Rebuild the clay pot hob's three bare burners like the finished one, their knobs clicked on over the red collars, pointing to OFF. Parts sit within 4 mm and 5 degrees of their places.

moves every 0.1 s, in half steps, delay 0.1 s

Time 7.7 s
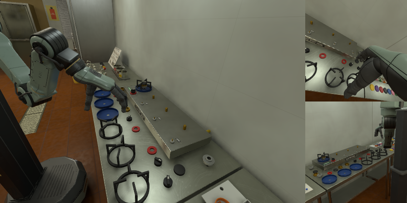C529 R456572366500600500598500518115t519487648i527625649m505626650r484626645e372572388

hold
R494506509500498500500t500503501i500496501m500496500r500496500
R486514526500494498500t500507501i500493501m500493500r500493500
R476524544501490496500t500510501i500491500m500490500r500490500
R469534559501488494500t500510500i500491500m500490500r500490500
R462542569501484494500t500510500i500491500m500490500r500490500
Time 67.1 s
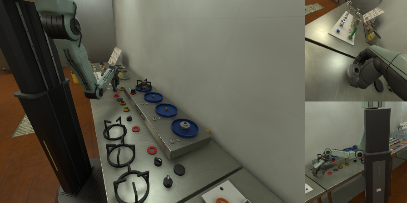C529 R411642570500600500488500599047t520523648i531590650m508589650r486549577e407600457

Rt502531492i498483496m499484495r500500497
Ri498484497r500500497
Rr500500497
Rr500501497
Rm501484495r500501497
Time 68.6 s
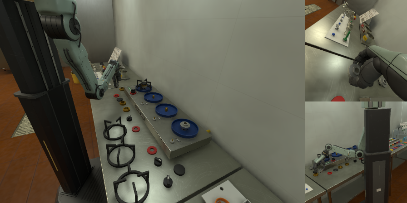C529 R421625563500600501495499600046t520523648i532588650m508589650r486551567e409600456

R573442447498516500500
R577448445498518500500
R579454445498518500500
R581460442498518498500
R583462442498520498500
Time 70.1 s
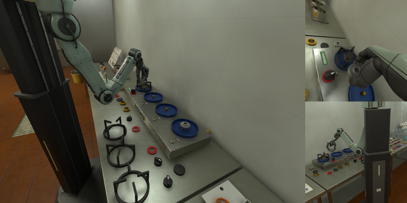C529 R489603515499600501551500586046t520523648i532588650m508589650r486551567e428600444

R583530442498522498500
R575528447500520498500
R566526452500518498500
R549528463500514498500
R533526477500508498500
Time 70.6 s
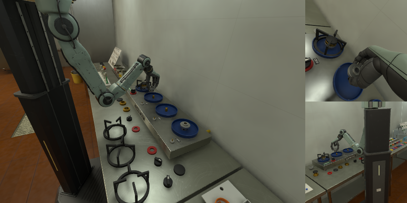C529 R506610503499600501564500577046t520523648i532588650m508589650r486551567e430601439

R516520488498504498500
R507512495
R502506500500502500500
hold
hold
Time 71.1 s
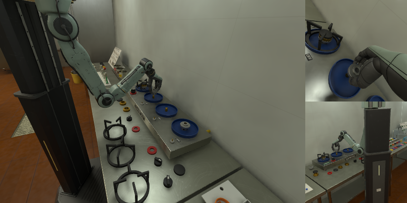C529 R508613501499600500566500575046t520523648i532588650m508589650r486551567e430601438

hold
R498504500
R498508500
R498514500
R500518500t501530492
R500522500
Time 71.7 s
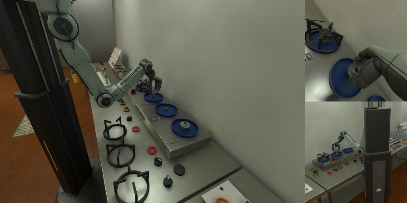C529 R508616502499600500566500576046t520523648i532588650m508589650r486551567e428602437

R500524500
R500522500
R500520500
R500516500
R500512500
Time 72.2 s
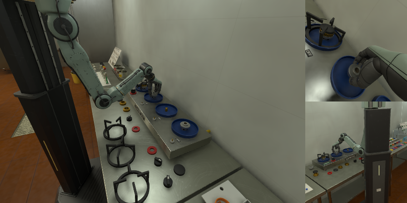C529 R508622502499600500565500576046t519523648i532588650m508589650r486551567e426602436

R500506500
R500502500
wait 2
Rt501516497i498492499m500492498
Rt501500500i500499500m500499500
Rt500499500i500501500m500501500
hold
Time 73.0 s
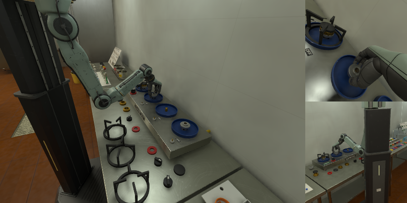C529 R508623502500600500566500576049t520521649i532589650m508590650r486551567e426603435

Rt500501500i500501500m500501500
R500500500t499500500i500501500m500501500
Rt500496500i500505500m500505500r500500501
Rt500494500i499506500m500506500r500498506
Rt500496500m500504500r500499506
R500496500t500499500i499501500m500499500r500499507
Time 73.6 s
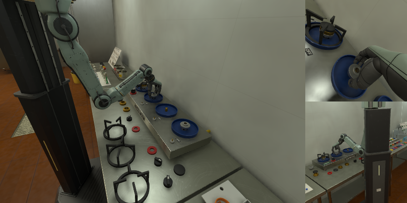C529 R508623502499600500566500576061t519516649i531596650m508596650r486550573e426603435

R498478502t500498500i500503500m500502500r500499506
R491460507500498500500t500496500i500505500m500504500r500499505
R471452526500496500500
R454452547500494500500
R438456561500494500500m500501500r500500501
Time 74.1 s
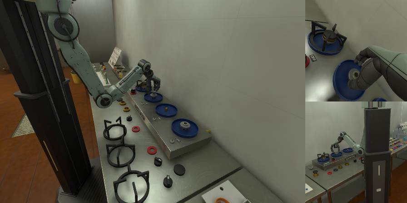C529 R501612509500600500563500578069t519512649i531600650m508600650r486549579e427602439

R429460568500492500500
R427462571500492500500
R427464573500492502500
R425472573500492502500
R424484575500492500500
